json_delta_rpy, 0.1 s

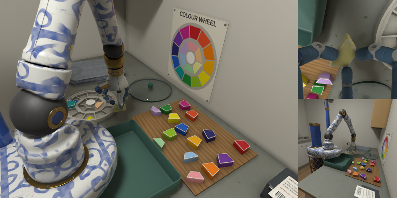R 339 236 111, 1 -1 -100, 20 98 -1, 29, tips 0 -23 132, 19 11 132, -19 11 132. Base. Camera 71 -413 614, 45 69 -56, 85 -53 3

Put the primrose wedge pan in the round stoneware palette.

{"arm": {"position": {"x": -13.6, "y": 25.4, "z": -6.7}, "rotation": {"roll": -0.2, "pitch": -0.1, "yaw": -1.9}, "grip": 0.10}}
